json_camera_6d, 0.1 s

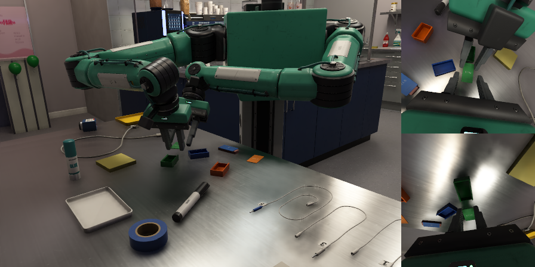R -68 31 839, 13 77 63, -97 -5 26, 27. L -58 17 876, -26 91 -33, -96 -19 22, 43. Camera 318, -4 -95 -30
{"right": {"position": [-0.068, 0.031, 0.839], "rotation": [-0.227, 0.637, -0.736, -0.966, -0.050, 0.255], "gripper": 0.027}, "left": {"position": [-0.058, 0.017, 0.876], "rotation": [-0.135, -0.371, -0.919, -0.956, -0.194, 0.219], "gripper": 0.043}}

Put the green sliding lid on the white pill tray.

{"right": {"position": [-0.070, 0.030, 0.837], "rotation": [-0.228, 0.637, -0.737, -0.966, -0.051, 0.255], "gripper": 0.000}, "left": {"position": [-0.058, 0.016, 0.875], "rotation": [-0.136, -0.371, -0.919, -0.956, -0.195, 0.221], "gripper": 0.043}}
